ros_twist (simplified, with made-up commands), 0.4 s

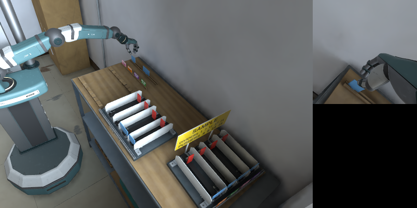R 29 819 96, -1 13 -99, -1 99 13, 15, tips 15 32 124, 24 62 125, 7 62 126. Base. Camera 1203 146 948, -54 44 -72, 57 82 7

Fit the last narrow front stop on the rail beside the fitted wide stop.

twist: {linear: {x: 0.023, y: -0.004, z: -0.036}, angular: {x: -0.02, y: -0.05, z: 0.04}}
gripper: {position: 0.015}
thumb: {thumb_x: 0.000, thumb_y: 0.000, thumb_z: 0.000}
index: {index_x: 0.000, index_y: 0.000, index_z: 0.000}
middle: {middle_x: 0.000, middle_y: 0.000, middle_z: 0.000}
cmd_vel: {linear: {x: 0.000, y: 0.000}, angular: {z: 0.000}}
